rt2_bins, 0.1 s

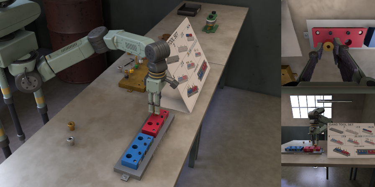R 803 80 88, 0 0 -100, -1 -100 0, 26. Base. Camera 1118 -765 767, -34 75 -56, 91 41 -1

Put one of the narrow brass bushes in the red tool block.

0 128 128 128 128 128 128 255 128 128 128
